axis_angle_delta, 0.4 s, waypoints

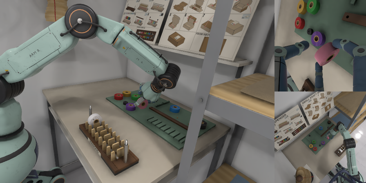R 502 -159 103, 14 70 -70, -12 -69 -72, 58, tips 0 -35 146, 34 17 147, -35 16 147. Base. Camera -11 -727 450, 60 71 -37, 78 -62 8

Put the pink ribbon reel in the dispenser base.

position: -8.7 -1.1 7.2; rotation: 0.83 -0.07 0.56 6.5; gripper: 6.0; thumb: 0.0 -0.3 0.1; index: -0.3 0.5 -0.1; middle: 0.3 0.8 0.0
base: 0.0 0.0 0.0
